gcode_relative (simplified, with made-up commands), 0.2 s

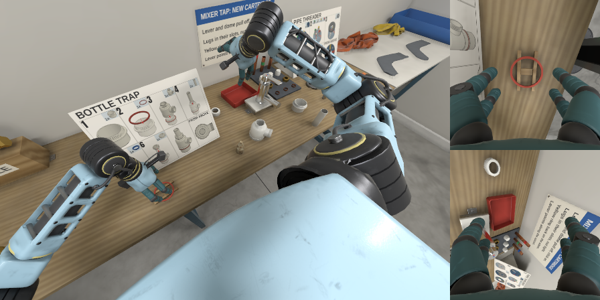R 537 -399 1132, 68 -21 -70, 73 17 66, 112, tips 19 -66 131, 19 66 131, -19 66 131, -19 -66 131. L 388 40 928, 1 -13 -99, -100 -7 0, 79, tips 19 48 131, 19 -48 131, -19 -48 131, -19 48 131. Base. Head -36 58. Camera 109 -43 1425, 43 -32 -84, -59 -81 0

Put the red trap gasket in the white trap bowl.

T1 G91 G1 X0.3 Y-0.1 Z-0.2
T2 G91 G1 X0.0 Y0.4 Z-5.1 A3.3 B0.6 C0.0 S79.1
